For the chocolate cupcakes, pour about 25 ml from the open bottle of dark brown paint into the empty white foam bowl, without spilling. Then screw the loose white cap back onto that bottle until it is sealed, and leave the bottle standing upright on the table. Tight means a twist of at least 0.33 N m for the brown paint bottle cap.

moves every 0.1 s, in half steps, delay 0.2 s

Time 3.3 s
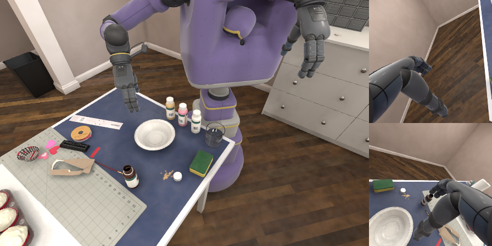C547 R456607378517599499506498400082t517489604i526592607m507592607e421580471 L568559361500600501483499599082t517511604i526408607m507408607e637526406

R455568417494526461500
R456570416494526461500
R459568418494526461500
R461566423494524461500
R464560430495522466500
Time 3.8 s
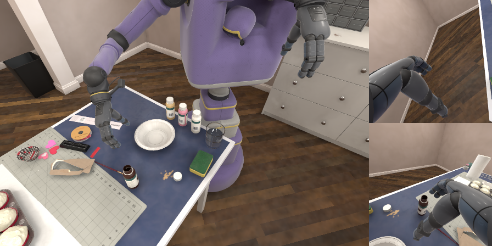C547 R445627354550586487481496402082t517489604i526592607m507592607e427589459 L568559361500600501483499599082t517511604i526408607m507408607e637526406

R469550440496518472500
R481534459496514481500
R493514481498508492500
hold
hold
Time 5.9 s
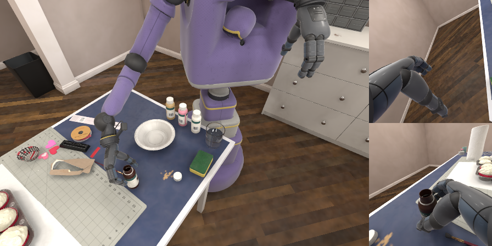C547 R451653335567570475464500407061t517502606i526579607m507579607e448604437 L568559361500600501483499599082t517511604i526408607m507408607e637526406

R502492504
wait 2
Rt500498500i500499500m500499500
Rt500502500i500495500m500495500
hold
Ri500495500m500495500
Ri500495500m500495500
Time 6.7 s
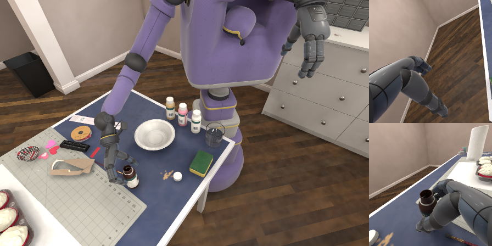C547 R451653335567570475464500407061t517501606i526578607m507578607e447604437 L568559361500600501483499599082t517511604i526408607m507408607e637526406

Rt500502500i500495500m500495500
Ri500495500m500495500
Ri500495500m500495500
Rt500502500i500495500m500495500
Ri500495500m500495500
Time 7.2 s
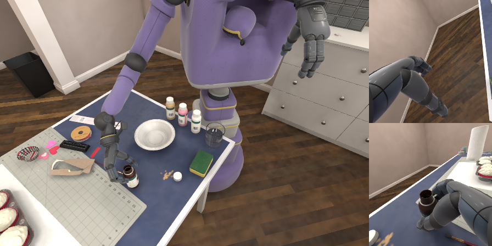C547 R451653335567570475464500407049t517505606i526570607m507570607e447604437 L568559361500600501483499599082t517511604i526408607m507408607e637526406

Ri500495500m500495500
Rt500502500i500494500m500494500
Rt500502500i500494500m500494500
Rt500503500i500494500m500497500
Rt500500499i500499499m500499499
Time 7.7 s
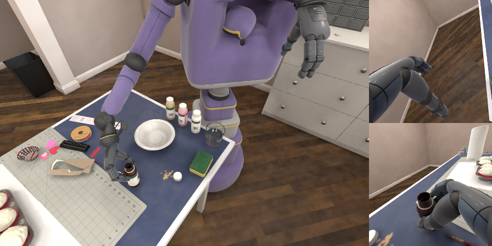C547 R451653335567570475464500407040t517506606i526562607m507562607e447604437 L568559361500600501483499599082t517511604i526408607m507408607e637526406

Rt500511499i500494497m500497498
Rt501520498i500488496m500494498
Rt501525496i500485494m500492497
Rt501523497m500492498
R501480506499498502500t502525495i500482493m500489497 L502506501499502513500
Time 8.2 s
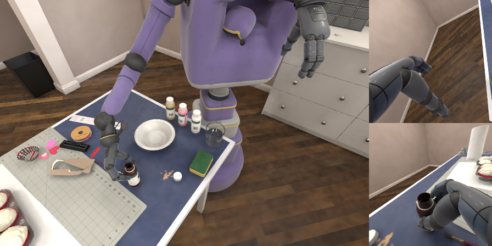C547 R451653335567570475464500407036t517508606i526559606m507559606e447604437 L568559361500600501483499599082t517511604i526408607m507408607e637526406

R504458512498494503500t502525496i500482494 L504524498500506533500
R505434522495488508500 L505540496501508550500
R509414534493482515500 L506548494501510562500
R511422542493478519500 L503552495501512567500
R512448548491474522500 L501556494501512569500e565604548
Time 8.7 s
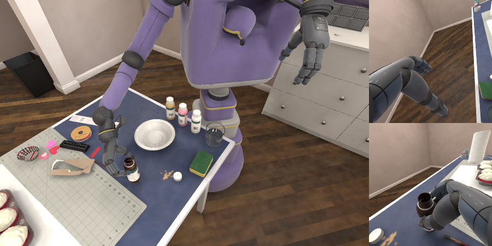C547 R452645337566571476469497405034t517508606i526558606m507558606e443602442 L568564360479598501487496599082t517511604i526408607m507408607e645535408

R513474551491472522500 L500558493501512569500e551600553
R513492551491470522500 L500556493501512569500
R511500550491472522500 L500552493499512566500
R511504547492474521500 L500550493501510559500
R509502541493478519500 L498544492501508555500e489576533
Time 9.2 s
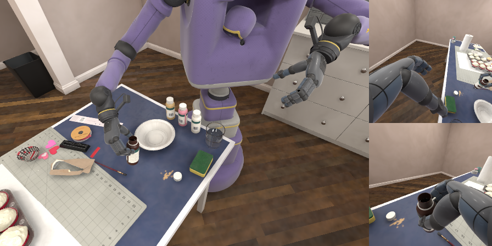C547 R454634350555582485494486401034t517508606i526558607m507558607e435597453 L566579357426567507502492600082t517511604i526408607m507408607e660562420

R510502537494480517500 L498540492500508552500e469590535
R509502534494480517500 L497536493499506547500e445606539
R508502536494480517500 L497534493498506544500e420612544
R509504541493478519500 L496536495498508544500e403602541
R512504548492474521500 L497534498500508542500e408574530
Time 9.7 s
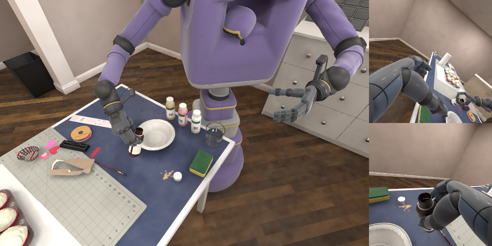C547 R456636360542590489518480404034t517508606i526558607m507558607e432595460 L566590355404524514513495599082t517511604i526408607m507408607e655586431

R514504553491472522500 L500520500500504526500e443538516
R514504553491470522500
R513504551491472522500
R512504548492474524500
R511504540493478519500
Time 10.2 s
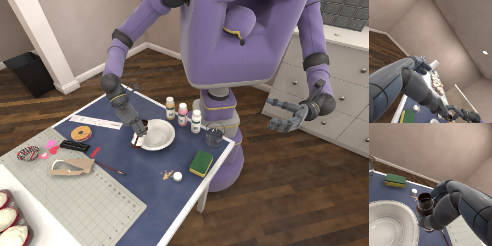C547 R459638373527596490544478413034t517508606i526558607m507558607e429591469 L565597354402496519519500598082t517511604i526408607m507408607e638602438

R510502530494484513500
R505500518
R503496507499498502500
R501496503
hold
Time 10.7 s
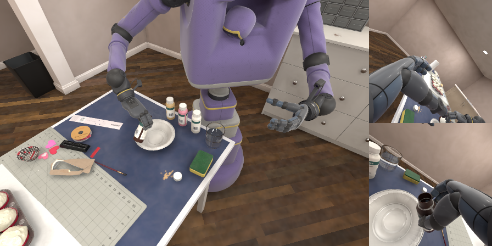C547 R461640382514598488561481423034t517508606i526558607m507558607e428588474 L565597354402496519519500598082t517511604i526408607m507408607e638602437

hold
hold
R502498501 L502496504
R502500501 L503494507
R501498503
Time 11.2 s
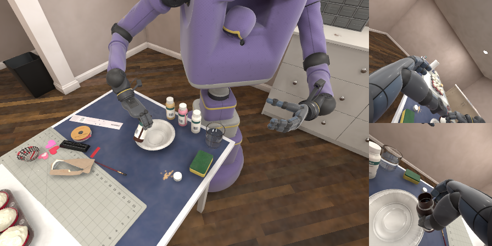C547 R460640382514598488561481423034t517508606i526558607m507558607e428588474 L565597354402497519519500598082t517511604i526408607m507408607e638602437

hold
hold
hold
hold
hold
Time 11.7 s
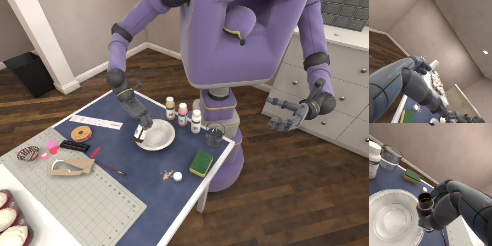C547 R460640382514598488561481423034t517508606i526558607m507558607e428588474 L565596354402497519519500598082t517511604i526408607m507408607e639602438

hold
hold
hold
hold
hold
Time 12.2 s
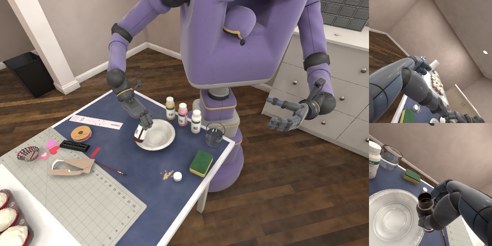C547 R460640382515598488561481423034t517508606i526558607m507558607e428588474 L565596354402497519519500598082t517511604i526408607m507408607e639602438

hold
hold
R508502491488496516500
R514508481475492532500
R513516487468492532500
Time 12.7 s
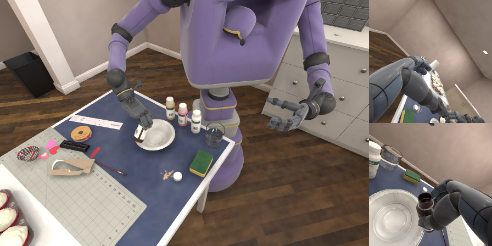C547 R460640382515598488561481423034t517508606i526558607m507558607e428588474 L565596354402497519519500598082t517511604i526408607m507408607e638602438

R506522499467496526500
R504522505468500525500
R503520507469502523500
R503520507469500523500 L502498501
R503518507469500523500
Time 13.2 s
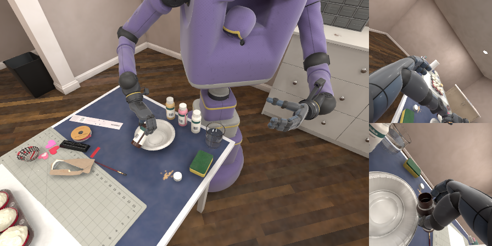C547 R462645378491592462570479431034t517508606i526558607m507558607e434593479 L565596354402497519519500598082t517511604i526408607m507408607e638602438

R505512508475500517500
R503506507484500511500
R502502504491500506500
hold
hold
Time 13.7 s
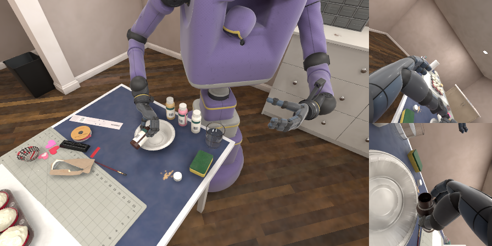C547 R462649379476578442573475437034t517508606i526558607m507558607e441597486 L565596354402497519519500598082t517511604i526408607m507408607e638602438

hold
hold
hold
hold
hold
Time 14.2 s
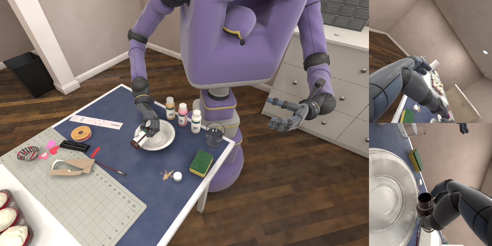C547 R462649379475577441574475437034t517508606i526558607m507558607e442597487 L565596354402497519519500598082t517511604i526408607m507408607e638602438

hold
hold
hold
hold
hold
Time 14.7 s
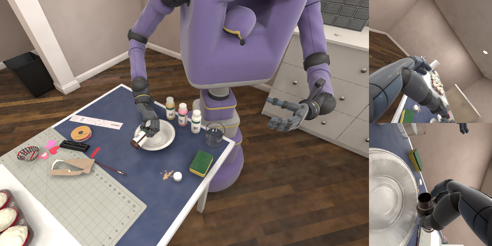C547 R462649379475577441573475437034t517508606i526558607m507558607e442597487 L565596354402497519519500598082t517511604i526408607m507408607e638602438

R501500503495500504500
R502502504491500506500
hold
hold
hold
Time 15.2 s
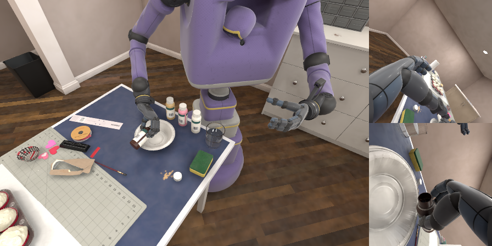C547 R462650379474574439574475438034t517508606i526558607m507558607e443597487 L565596354402497519519500598082t517511604i526408607m507408607e638602438

hold
hold
hold
hold
hold
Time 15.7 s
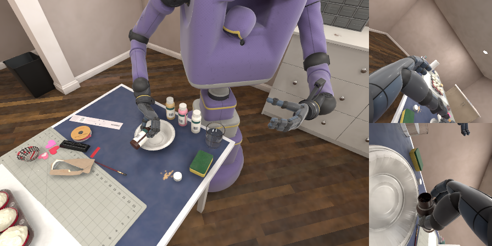C547 R462650379473574438574475438034t517508606i526558607m507558607e443598488 L565596354402497519519500598082t517511604i526408607m507408607e638602438

hold
hold
R501500503495500504500
R502504504490500508500
hold
